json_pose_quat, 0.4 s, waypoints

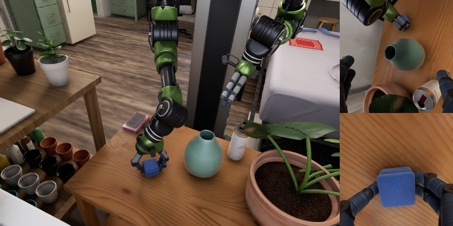R 515 -58 642, 0 0 -100, -67 74 0, 45, tips 0 -30 145, 12 31 147, -12 31 147. L 327 126 866, 66 -25 -71, -75 -9 -66, 126, tips 0 75 145, 12 -74 147, -12 -74 147. Camera 959 180 1265, -74 -29 -61, -39 92 4
{"right": {"position": [0.515, -0.058, 0.642], "rotation": [0.002, 0.359, -0.933, -0.001], "gripper": 0.045, "thumb": [0.000, -0.030, 0.145], "index": [0.012, 0.031, 0.147], "middle": [-0.012, 0.031, 0.147]}, "left": {"position": [0.327, 0.126, 0.866], "rotation": [0.156, -0.653, 0.655, -0.348], "gripper": 0.126, "thumb": [0.000, 0.075, 0.145], "index": [0.012, -0.074, 0.147], "middle": [-0.012, -0.074, 0.147]}}

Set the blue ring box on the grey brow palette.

{"right": {"position": [0.501, -0.075, 0.672], "rotation": [0.001, 0.353, -0.936, -0.001], "gripper": 0.030, "thumb": [0.000, -0.016, 0.141], "index": [0.012, 0.018, 0.144], "middle": [-0.012, 0.018, 0.144]}, "left": {"position": [0.326, 0.126, 0.867], "rotation": [0.153, -0.654, 0.655, -0.346]}}
